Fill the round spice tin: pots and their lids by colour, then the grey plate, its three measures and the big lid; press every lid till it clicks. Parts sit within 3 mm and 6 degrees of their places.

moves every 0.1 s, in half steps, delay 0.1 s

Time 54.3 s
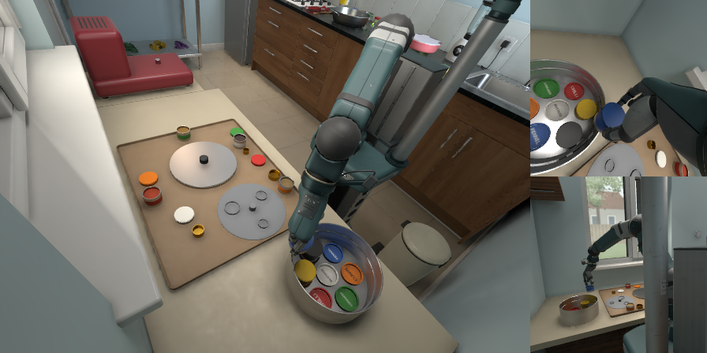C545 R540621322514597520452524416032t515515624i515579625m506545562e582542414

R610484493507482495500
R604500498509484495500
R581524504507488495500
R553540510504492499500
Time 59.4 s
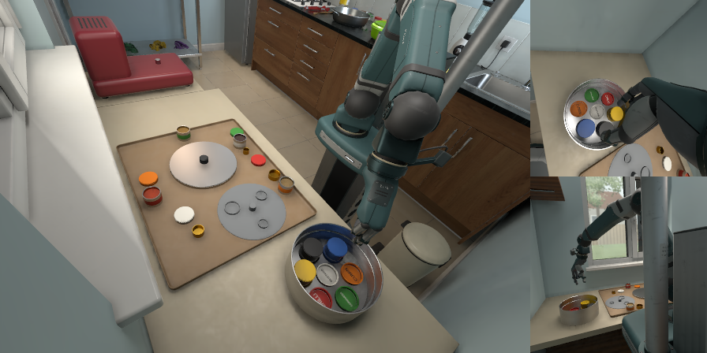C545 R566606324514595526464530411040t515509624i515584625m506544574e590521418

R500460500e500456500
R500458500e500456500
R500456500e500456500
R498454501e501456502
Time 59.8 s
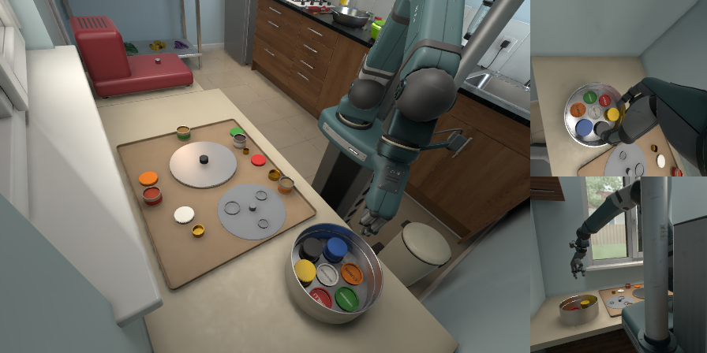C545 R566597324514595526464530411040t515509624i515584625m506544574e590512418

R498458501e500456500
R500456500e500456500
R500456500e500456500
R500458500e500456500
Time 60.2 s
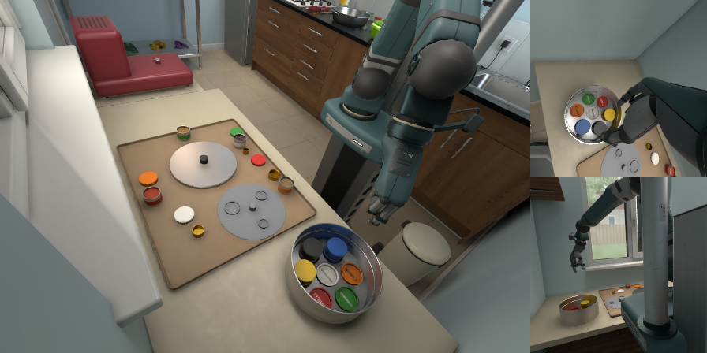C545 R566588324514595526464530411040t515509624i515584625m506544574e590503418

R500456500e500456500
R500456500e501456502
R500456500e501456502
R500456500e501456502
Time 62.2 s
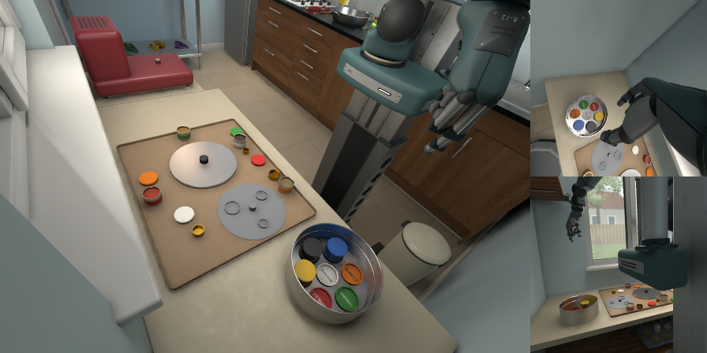C545 R566544324514595526464530411040t515509624i515584625m506544574e590458417

R500488500e500486500
hold
hold
hold
R482522520496510500500
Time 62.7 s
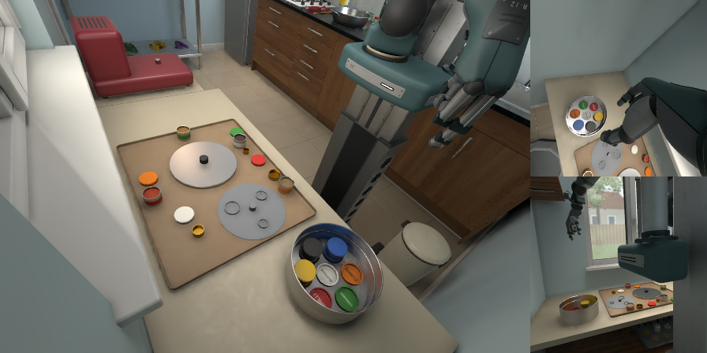C545 R566542324514595526464530411040t515509624i515584625m506544574e590454417

R463548539493522498500
R450568555492528496500
R444574561492530496500
R442576562490532497500
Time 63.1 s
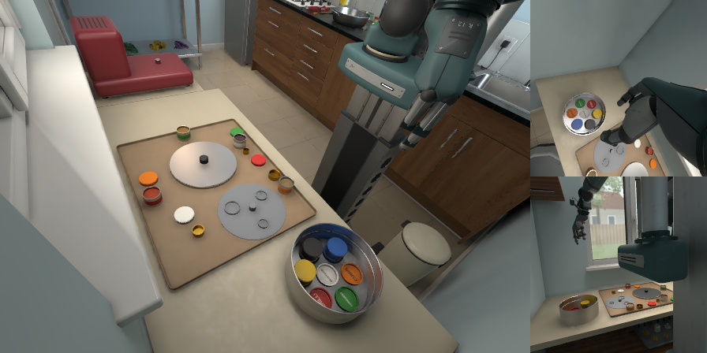C545 R560551330518596521454527415040t515509624i515584625m506544574e589453420

R443576564491532499500
R444576566491530499500
R446576567489530500500
R446576567489530500500
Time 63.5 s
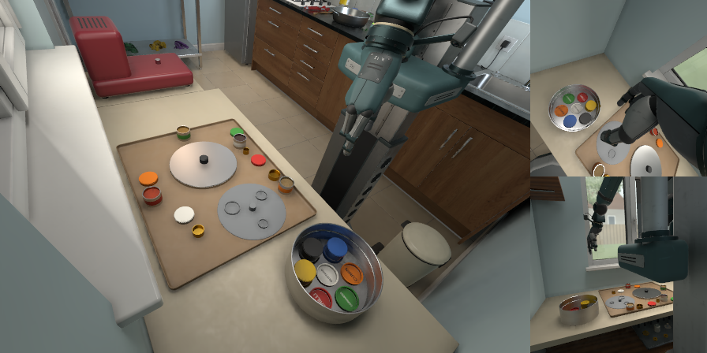C545 R550567343523597510436523426040t515509624i515584625m506544574e586454421

R449576570492530501500
R450576572492530501500
R451576574490530502500
R454574577491530504500
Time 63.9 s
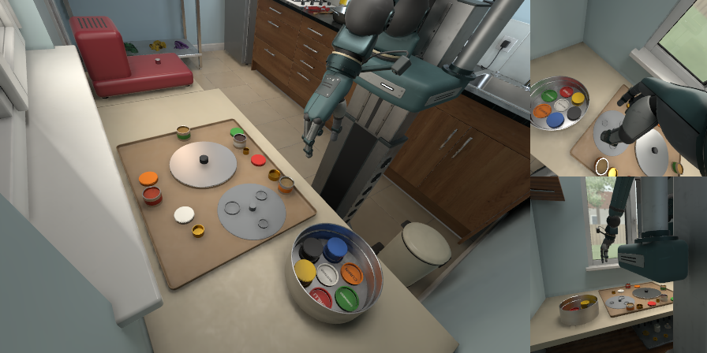C545 R540583356524597498422518440040t515509624i515584625m506544574e579456419

R457574578493528503500
R459574579493528503500
R462574580491530504500
R465574584491530504500
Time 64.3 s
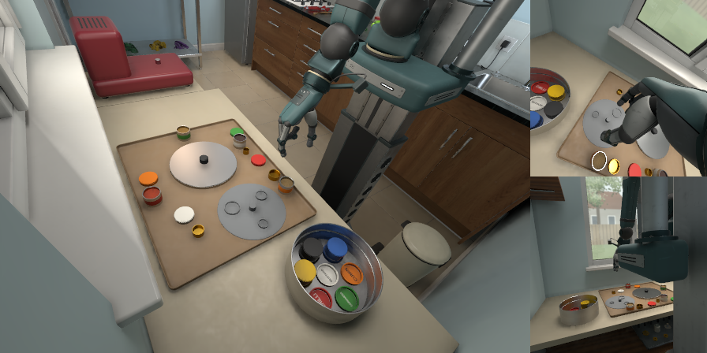C545 R532598370521597487411514457040t515509624i515584625m506544574e567461415

R468572585493530505500
R471570588493530505500
R473570589493530505500
R476570590494532507500
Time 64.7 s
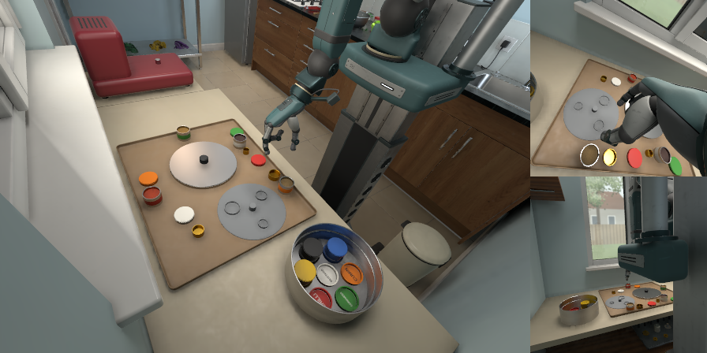C545 R526613387515596477403509476040t515509624i515584625m506544574e551473413

R476570590494532507500
R478570589494532507500
R478570589494532507500
R480570589494532507500
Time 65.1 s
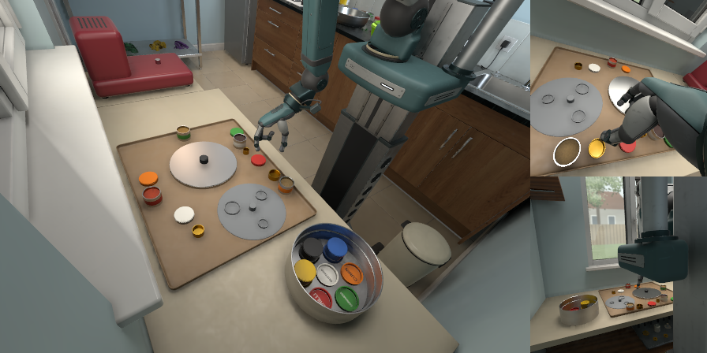C545 R521627404505595470400505498040t515509624i515584625m506544574e533490417

R480570584496532506500
R484566570496526506500
R489556551498518505500
R495532527
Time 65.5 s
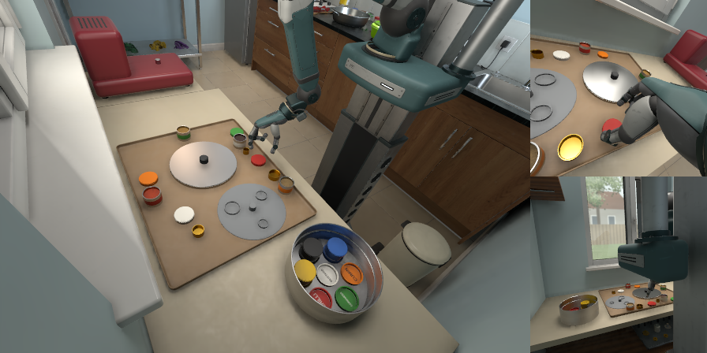C545 R517641419494594466402501520040t515509624i515584625m506544574e520509428

R498512511
hold
R501500502500500500500
R501502502t500499500i500501500
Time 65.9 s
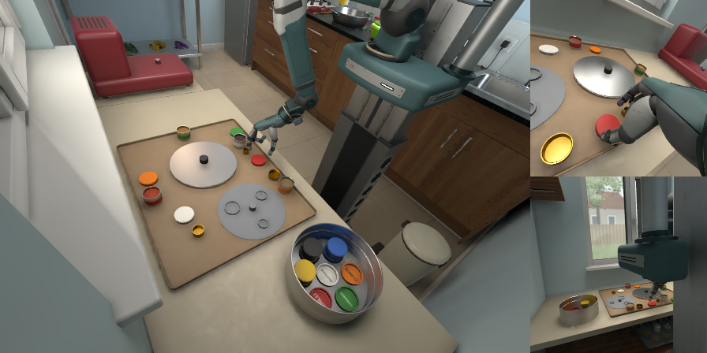C545 R516646423492594467403500524040t515509624i515584625m506544574e518515431

R500518500
R500536500
R500544500
R500540500
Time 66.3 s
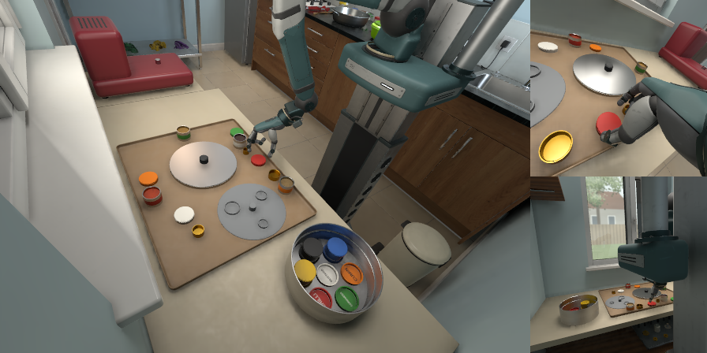C545 R516649423492594467403500524040t515509624i515585625m506544574e517519431

R498530501
R500520500
R500510500
hold
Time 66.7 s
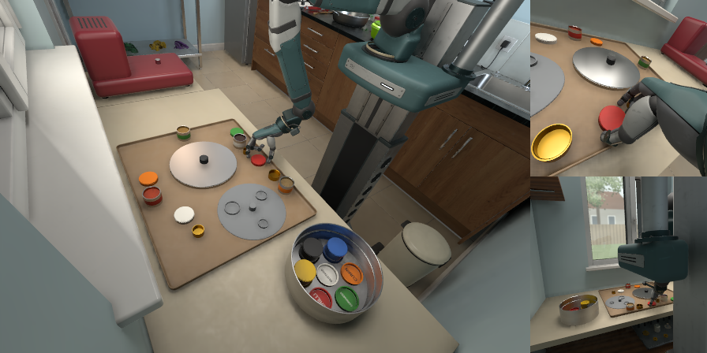C545 R516656423492594467403500524041t515509624i515585625m506544574e516526431

hold
Rt500505500i500495500
R500502500
Ri500495500
Rt500504500i500495500
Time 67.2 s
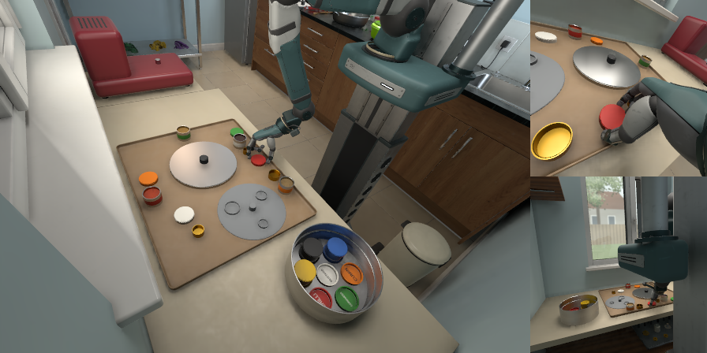C545 R516656423492594467403500524036t515511624i515581625m506544574e516527430

R498502501t500499500i500499500
Rt501505500i501495500m500500499
Rt501510499i501491499m500500497
R496498500t501514499i501488499
R480478486500496500500m500500497
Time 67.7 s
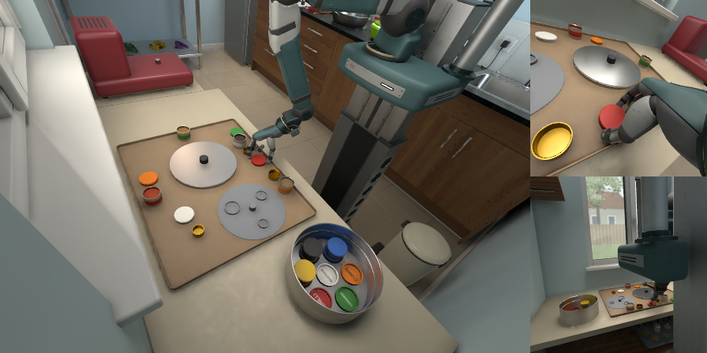C545 R516657423492594467403500524034t515512624i515578625m506544572e516526430

R460456472500494500500t500515498i501486498m500500497
R434452454500490500500m500500497
R417462443500490500500m500500497
R407474434500488500500m500500497
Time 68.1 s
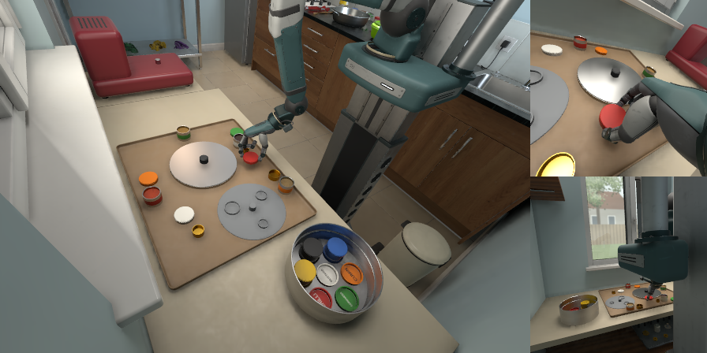C545 R506649416494594466402500519032t515514624i515578625m506544569e518516428

R406480432500490500500
R406482432500490500500m500500497
R406482432500492500500
R405482435500492500500
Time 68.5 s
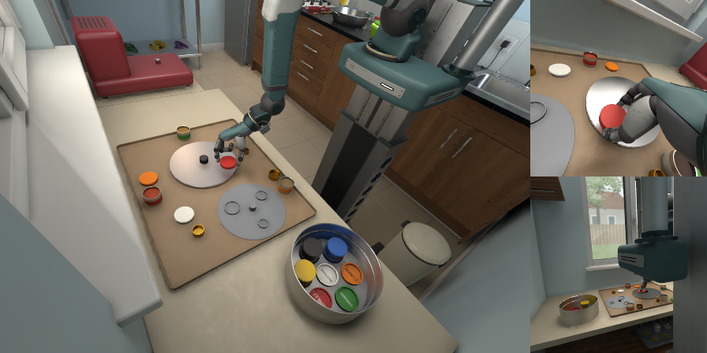C545 R487645402497594466401500511032t515514624i515578625m506544565e522509422

R407484434499494503500m500501498
R407484434499494503500
R407484434500494500500
R407482434500494500500
